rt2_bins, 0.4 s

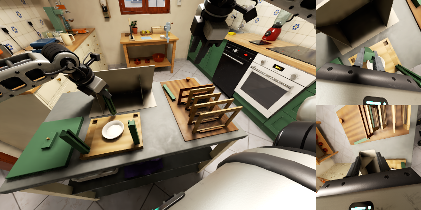R 407 -332 364, 36 -11 -93, -89 27 -38, 46. L 545 11 203, 32 -26 -91, -82 -56 -12, 23. Base. Head -26 45. Camera 113 -36 505, 63 -31 -71, -44 -90 0

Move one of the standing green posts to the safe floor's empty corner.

0 128 128 128 128 128 128 148 132 182 130 121 119 218 224 128 128 128 128 128
